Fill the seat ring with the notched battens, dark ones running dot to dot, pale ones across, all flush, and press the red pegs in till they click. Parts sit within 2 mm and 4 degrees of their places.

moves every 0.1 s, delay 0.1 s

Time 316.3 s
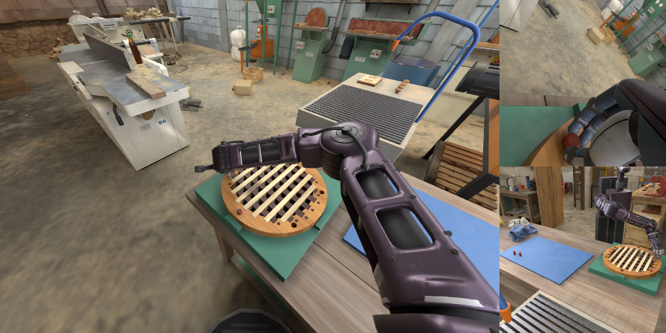C545 R480615358501599510498490599009t512525604i520549605m505545605r492534552l483532547e541552309

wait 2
Ri499495499m500499500r499501499l500501499
Rt501502500i500498500
R499498499t500499500i500501500m500501500r500500501l500500501
R499495499t500498500i500502500m500502500r501499501l500499501
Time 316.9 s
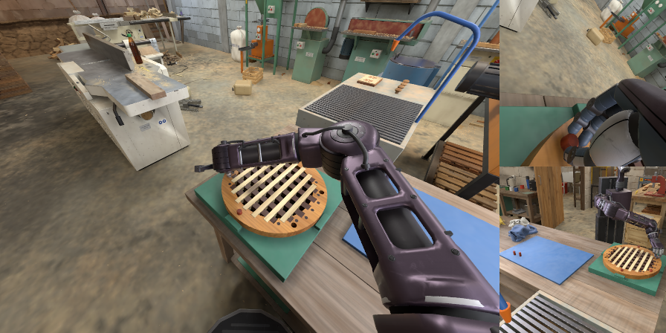C545 R480615358501599510498490599009t512525604i520549606m505545605r491534550l482534545e541551309

R499488499t500496500i500504500m500505500
R500483499t500494500i500509500m500512500r500500501l500500501
R500481499t501497500m500511500r500500502
R500485499r499500503l500500501
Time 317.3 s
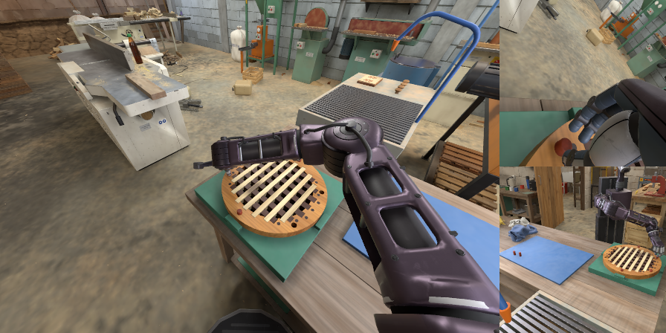C545 R480610358501599510498490599022t512520604i520555606m505554605r492534552l482533547e543548309

Rl501499503
Rl500500501
Rr500500501l500500501
Rl500500501
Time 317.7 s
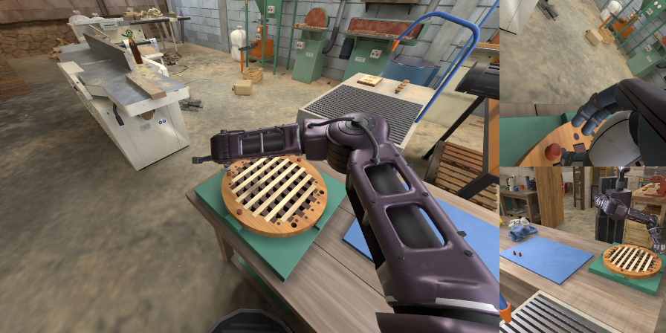C545 R480608358501599510498490599026t513520604i520558606m505558605r492533555l482533550e543547309

hold
R499499499
Re498497500
R498499499
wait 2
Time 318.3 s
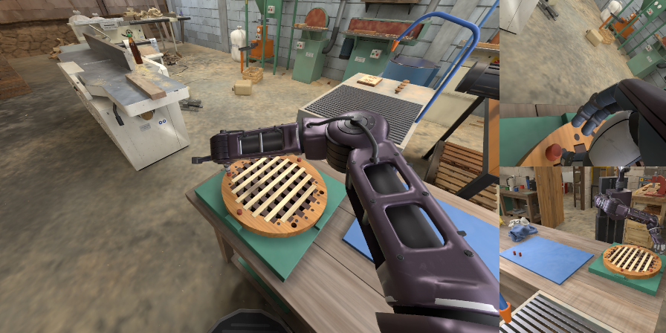C545 R480608358501599510498490599026t513520604i520558606m505558605r492533555l482533550e542547309

hold
B499499499
B494492491
B484481478
B474469465
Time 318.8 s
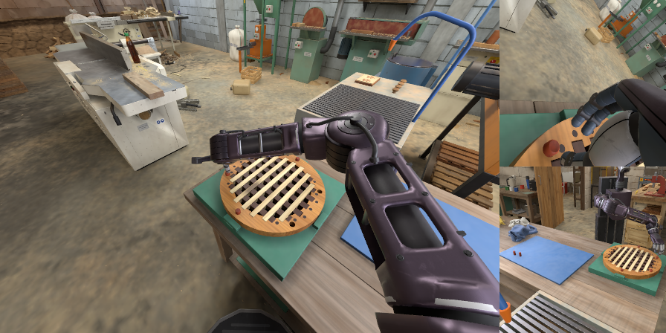C545 R480608358501599510498490599026t513520604i520558606m505558605r492533555l482533550e544546307

B469462457
B469463458
B475470465
B485482479
